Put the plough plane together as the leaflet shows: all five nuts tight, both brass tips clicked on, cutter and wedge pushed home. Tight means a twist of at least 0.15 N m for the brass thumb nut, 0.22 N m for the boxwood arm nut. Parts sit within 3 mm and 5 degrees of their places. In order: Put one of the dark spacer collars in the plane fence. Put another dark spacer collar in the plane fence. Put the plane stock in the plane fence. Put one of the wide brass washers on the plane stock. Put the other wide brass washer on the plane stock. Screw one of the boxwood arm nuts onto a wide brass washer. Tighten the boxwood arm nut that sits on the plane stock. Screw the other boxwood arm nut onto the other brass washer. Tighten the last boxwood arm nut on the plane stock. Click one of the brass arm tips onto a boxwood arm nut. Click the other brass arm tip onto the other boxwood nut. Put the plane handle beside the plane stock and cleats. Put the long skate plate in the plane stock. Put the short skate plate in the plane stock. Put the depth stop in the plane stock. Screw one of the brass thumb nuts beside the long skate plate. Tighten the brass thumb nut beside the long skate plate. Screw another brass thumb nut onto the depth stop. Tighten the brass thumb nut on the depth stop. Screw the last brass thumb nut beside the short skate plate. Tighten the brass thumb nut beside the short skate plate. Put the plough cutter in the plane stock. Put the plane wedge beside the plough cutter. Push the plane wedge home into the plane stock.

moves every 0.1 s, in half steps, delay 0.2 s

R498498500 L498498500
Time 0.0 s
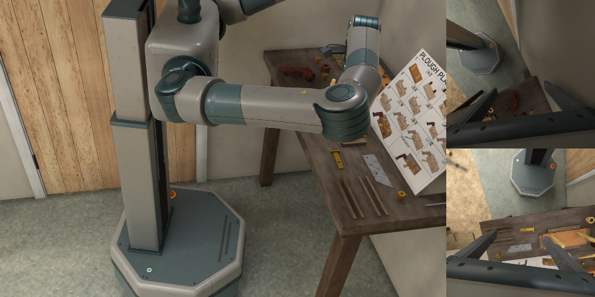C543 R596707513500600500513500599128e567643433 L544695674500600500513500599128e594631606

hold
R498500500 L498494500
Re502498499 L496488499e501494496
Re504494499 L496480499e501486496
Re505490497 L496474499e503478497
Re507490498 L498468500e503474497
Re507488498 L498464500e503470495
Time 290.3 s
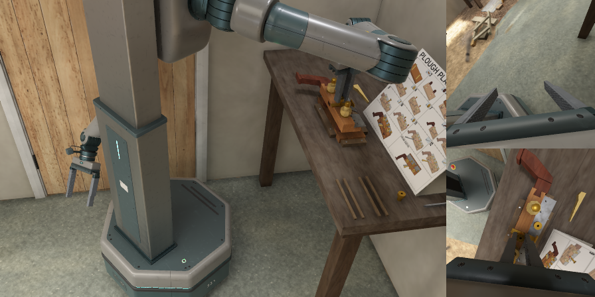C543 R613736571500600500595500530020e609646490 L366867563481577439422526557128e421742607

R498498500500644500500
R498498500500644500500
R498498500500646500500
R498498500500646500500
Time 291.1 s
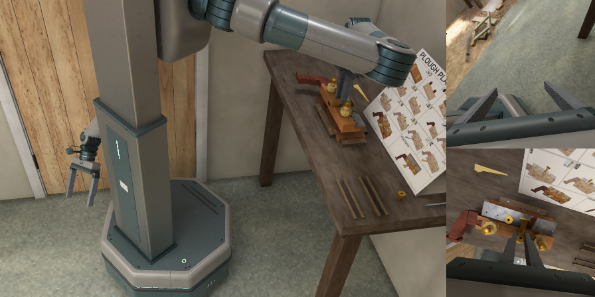C543 R613736571500600500520500402020e608648489 L366867563481577439422526557128e421742607

R498498500500644500500
R498498500500646500500e500500500
R498498500500638500500
R498498500500600500500
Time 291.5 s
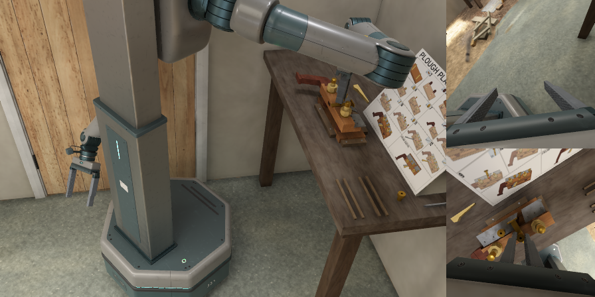C543 R613736571500600500441500419020e608649489 L366867563481577439422526556128e421742607

hold
hold
hold
hold
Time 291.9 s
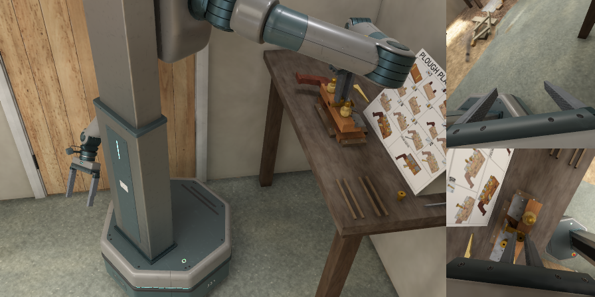C543 R613736571500600500408500461020e608649489 L366867563481577439422526557128e421742607

hold
R498498500500500500510
R498498500500500500509
hold
hold
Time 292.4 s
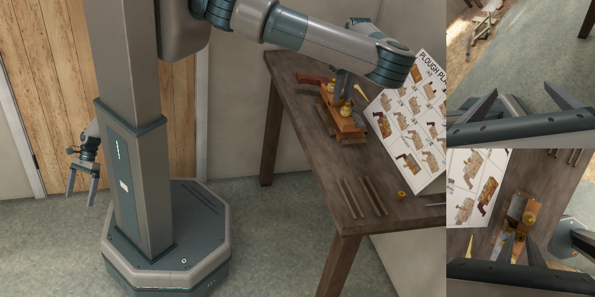C543 R613736571500600500408500462029e608649489 L366867563481577439422526557128e421742607

R496498500500476500500
R496498500500432500500
R498498500500390500500
R498498500500366500500
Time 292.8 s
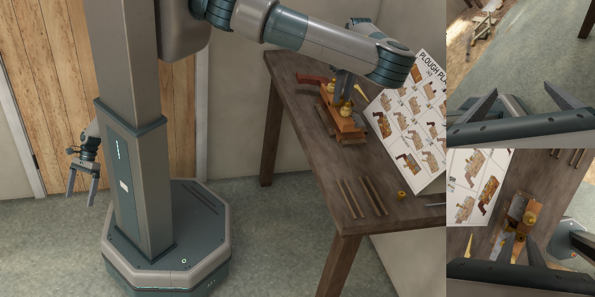C543 R613736571500600500411500455029e608649489 L366867563481577439422526557128e421742607

R498496500500358498500e502492504
R498496500500356498500
R498496500500356498500
R496498500500356500500
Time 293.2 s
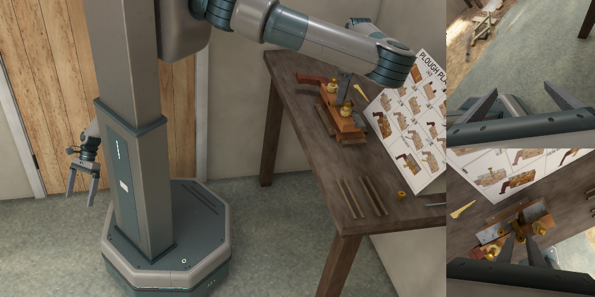C543 R613736571500600500465500406029e608649489 L366867563481577439422526556128e421742607

R498498500500354500500
R498498500500354500500e502490502
R498498500500354500500
R496496500500356500500
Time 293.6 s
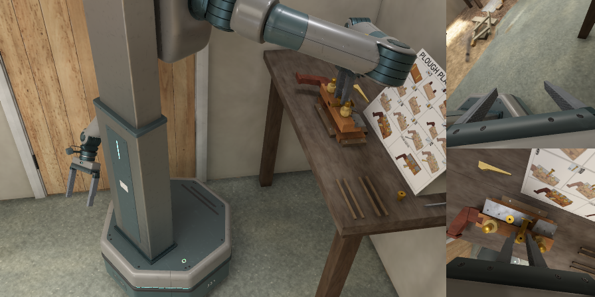C543 R613736571500600500546500411029e608648490 L366867563481577439422526557128e421742607

R496498500500356500500
R498498500500356500500
R498498500500354500500
R498498500500354500500e502490502
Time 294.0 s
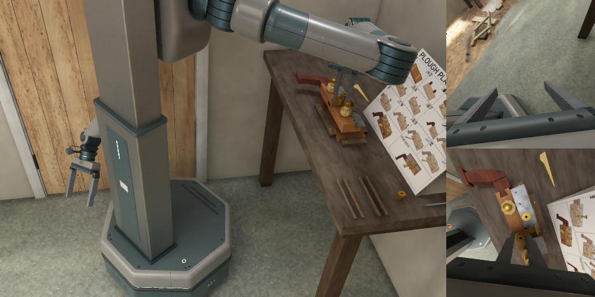C543 R613736571500600500597500474029e609647490 L366867563481577439422526556128e422742607

R498496500500354500500
R498496500500356500500
R496498500500356500500
R496498500500356500500
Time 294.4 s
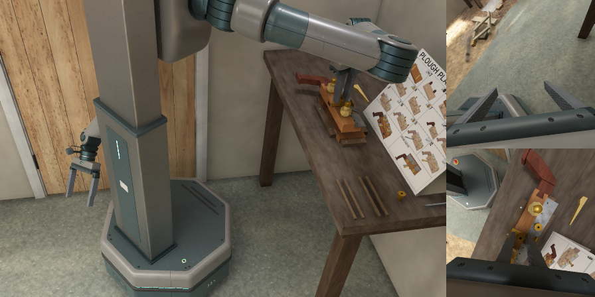C543 R613736571500600500584500555029e609646490 L367867563481577439422526557128e421742607

R496498500500354500500e502492502
R498498500500354500500
R498498500500374500500
R498498500500406500500
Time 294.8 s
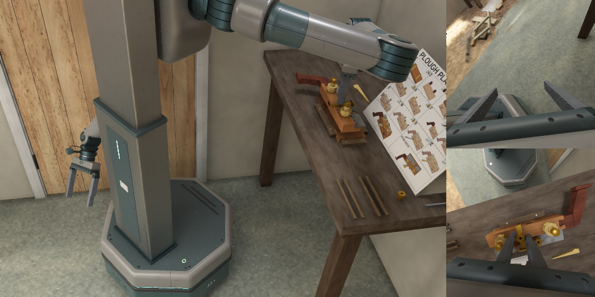C543 R613736571500600500515500599029e609645490 L366867563481577439422526557128e421742607

R496498498500442500500
hold
hold
hold
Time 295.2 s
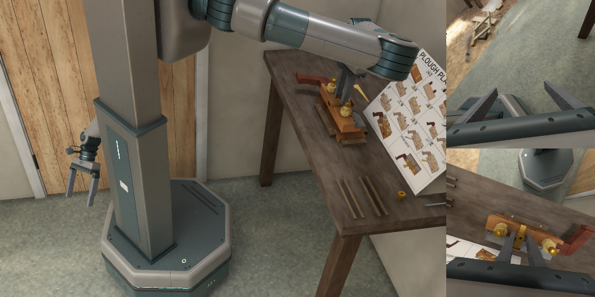C543 R613736571499600500464499593029e609644490 L366867563481577439422526556128e422742607

hold
R498498500500500500471
hold
hold
hold
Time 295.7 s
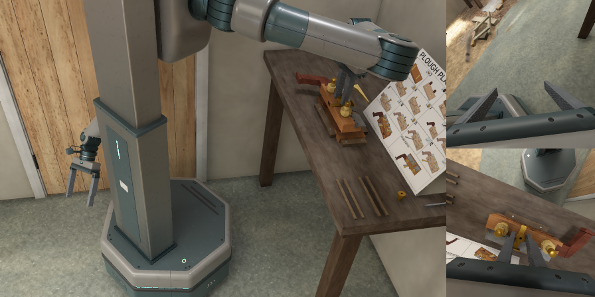C543 R613736571499600500462499592024e609644490 L366867563481577439422526557128e422742607

R498498500500508500500
R498498500500546500500
R498498500498592500500
R498498500498624500500e500502500
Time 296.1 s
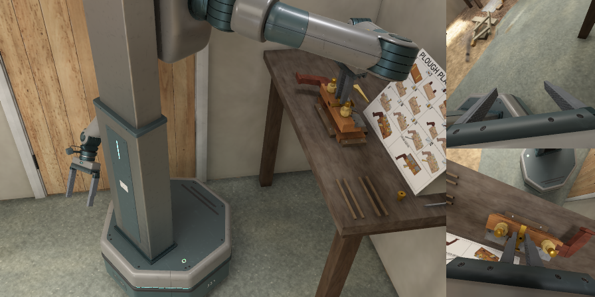C543 R613736571499600500464499593020e609644490 L366867563481577439422526557128e422742607

R498498500498638500500
R498498500500644500500
R498498500500646500500
R498498500500646500500e500502502
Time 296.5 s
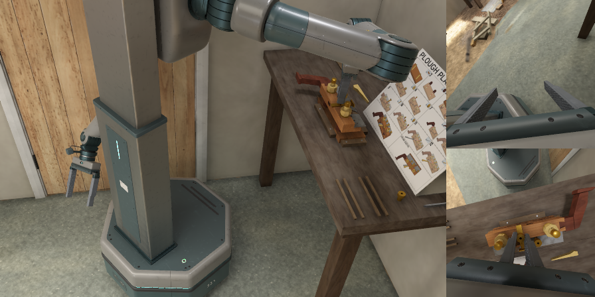C543 R613736571499600500531500595020e609645490 L366867563481577439422525557128e421742607

R498498500500644500500
R498498500498644500500
R498498500498644500500
R498498500500646500500
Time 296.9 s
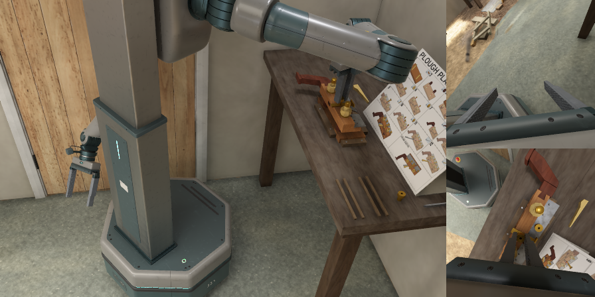C543 R613736571500600501592500540020e609646490 L366867563481577439422526557128e421742607

R498498500500646500500e500502500
R498498500500646500500
R498498500500644500500
R498498500500644500500
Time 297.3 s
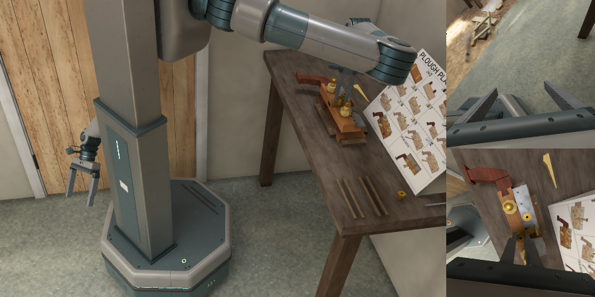C543 R613737571500600500591500459020e609647490 L366867563481577439422526557128e421742607

R498498500500646500500
R498498500500646500500e500502500
R498498500500642500500
R498498500500622500500
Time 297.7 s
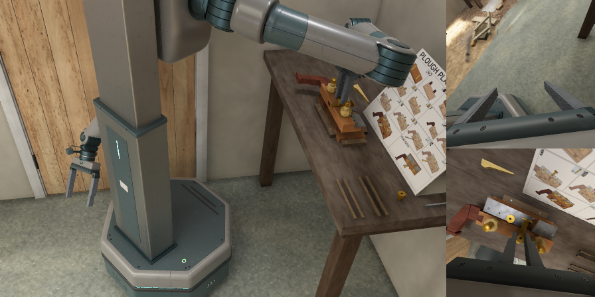C543 R613737571500600500531500405020e608648489 L366867563481577439422526556128e422742607

R498498500500600500500
R498498500500582500500
R496498500500570500500
R496498500500548500500
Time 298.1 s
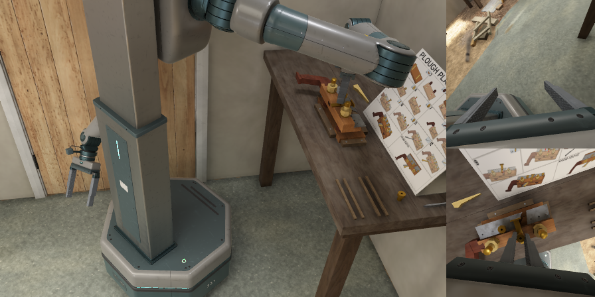C543 R613737571500600500465500406020e608648489 L366867563481577439422526556128e422742607

R496498500500528500500
R498498500
hold
hold
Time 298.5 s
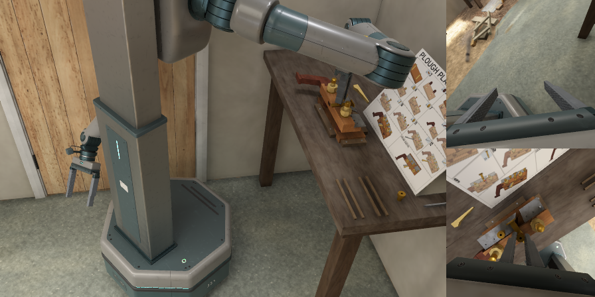C543 R613737571500600500443500418021e608649489 L366867563481577439422526556128e422742607

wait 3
R498498502
hold
hold
R498498502500502500510
R498498502500502500509
hold
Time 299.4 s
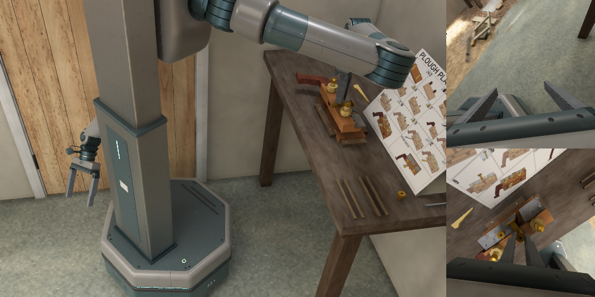C543 R613737571500600500442500419021e608649489 L366867563481577439422526557128e422742607

hold
R498490498
R498478498
R498454498500498500500
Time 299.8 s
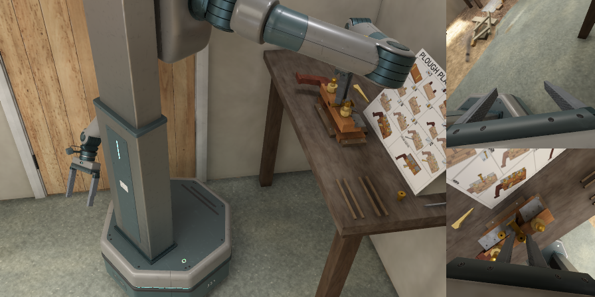C543 R613737572500600500441500419030e608649489 L366867563481577439422526556128e422742607

R498426494500496500500
R497424470498478500500
R500444430500452498500
R503472394500426500507
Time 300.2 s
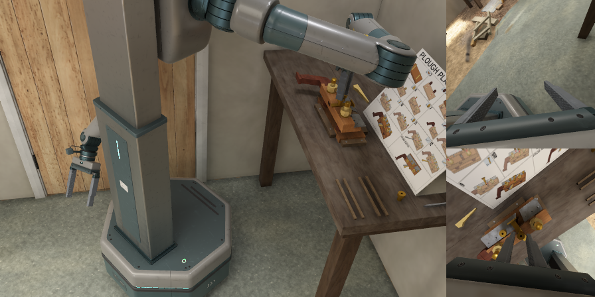C543 R613731571500600500442500419030e608647488 L366867563481577439422526556128e422742607

R505490370500410500500
R509500364500404500500
R517506366500400500500
R531516371500400500500
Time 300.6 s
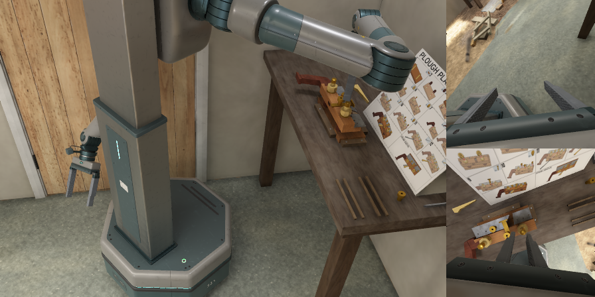C543 R614724557500600500473500404030e601642474 L366867563481577439422526557128e422742607

R543526375498400500500
R555534379498400498500
R559538380500400498500
R561540380500400498500e459486461
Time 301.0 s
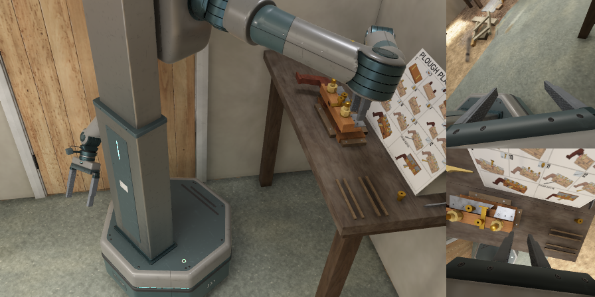C543 R619726535500600500529500404037e588636459 L366867563481577439422526556128e422742607

R561538380500400500500e465492469 Le498498500
R559538380500400498500
R561538380500400498500
R559540380500400498500
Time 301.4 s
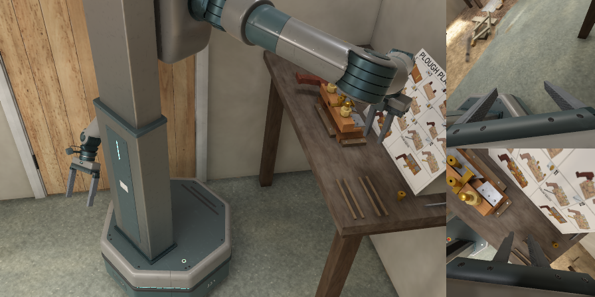C543 R629733515500600500577500436037e581634452 L366867563481577439422526556128e422742607

R559538384498402498500
R555536393498408498500
R548532409498418498500
R534532431500438498500
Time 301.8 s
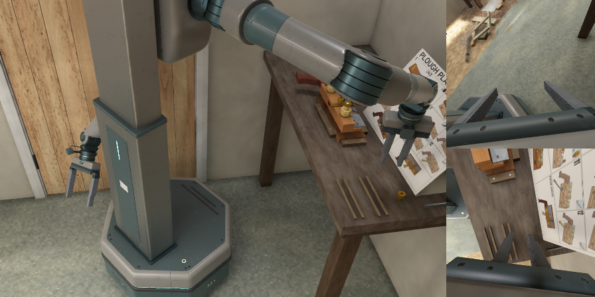C543 R639740495500600501599501487037e579633450 L366867563481577439422526557128e421742607

R519532458
R509526480500484498500
hold
hold
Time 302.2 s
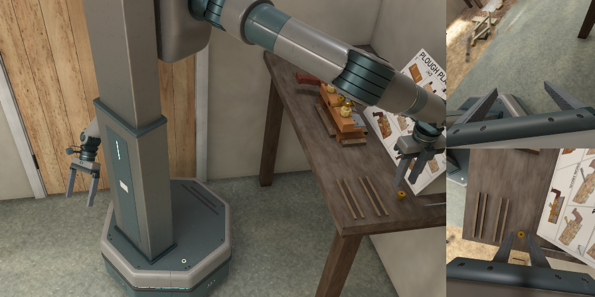C543 R645746481500600501597500526037e580633451 L366867563481577439422526557128e421742607

R498500500
hold
hold
R500506502498506500500
R500514502498514500500
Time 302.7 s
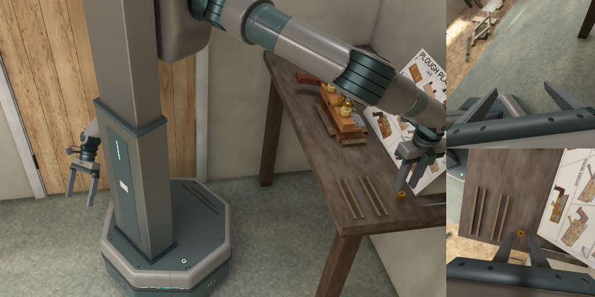C543 R646749480500600501596500528037e581634452 L366867563481577439422526557128e421742607

R500532502498516500500
R500544500500512500500
R500544500500508500500
R498534500
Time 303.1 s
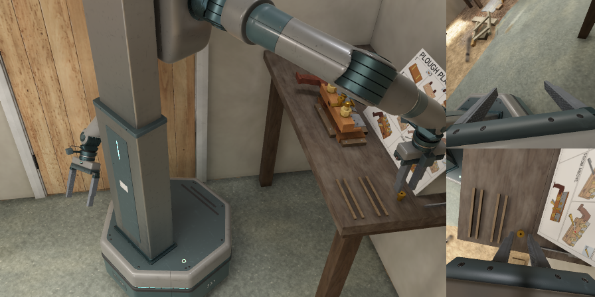C543 R646751481500600500597500522037e582635453 L366867563481577439422526557128e421742607

R498520502
hold
R498500500
R498498500500500500463
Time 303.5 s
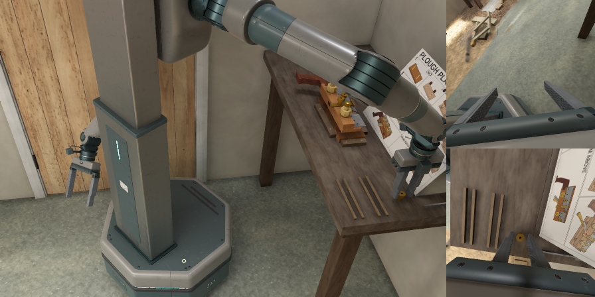C543 R646758481500600500598500519037e585637455 L366867563481577439422526557128e421742607

hold
hold
hold
R498494500
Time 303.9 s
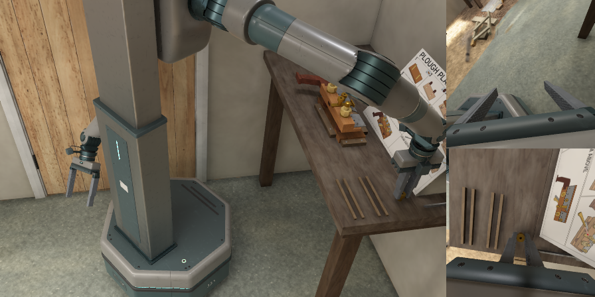C543 R646758481500600500598500519020e585637456 L366867563481577439422526557128e421742607

R498484500
R496468502500498500500
R494452512500488500500
R491438526500476500500
R481434552500452500500e484490482
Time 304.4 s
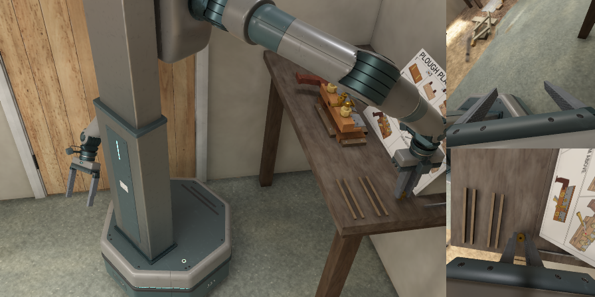C543 R646756481500600500598500519020e584636455 L366867563481577439422526557128e421742607

R474432575500432500500e488496484
R468432595500414500500
R467430605500404500500
R465434609500398500500
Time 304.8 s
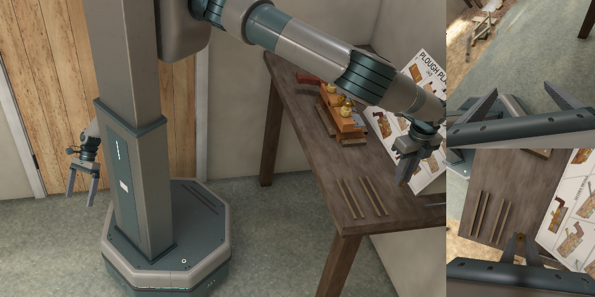C543 R644746488500600500591500541020e581634452 L366867563481577439422526557128e421742607

R463440613500398500500
R461452615500398502500
R461466617500398502500
R461482621500396500500
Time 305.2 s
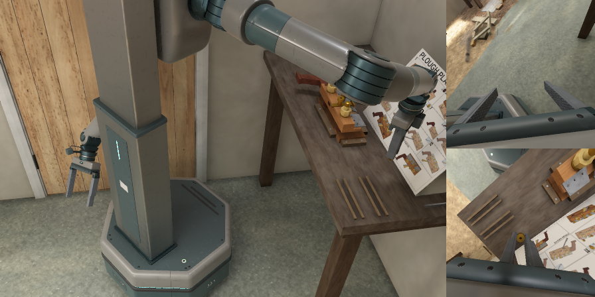C543 R639736505501600500555500584020e582634452 L366867563481577439422526557128e421742607

R459494623500396500500
R459506623500398500500
R459514621500402500500
R463518611502410500500
